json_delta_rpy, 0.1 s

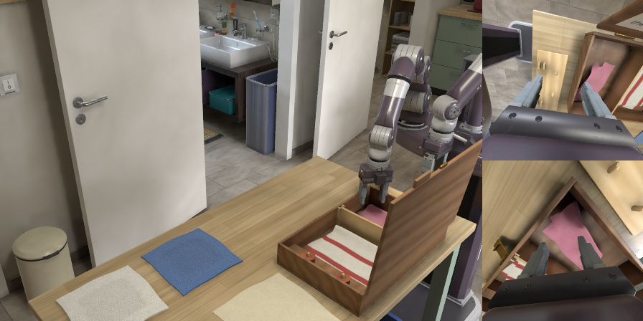R 474 -79 92, 0 0 -100, -80 60 -1, 58. L 333 42 183, 1 0 -100, 100 -1 1, 75. Base. Camera 1711 579 953, -61 -63 -47, -72 70 0

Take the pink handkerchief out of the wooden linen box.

{"right": {"position": {"x": 1.4, "y": 0.7, "z": -0.1}, "rotation": {"roll": 0.0, "pitch": 0.1, "yaw": -3.7}, "grip": 0.66}}
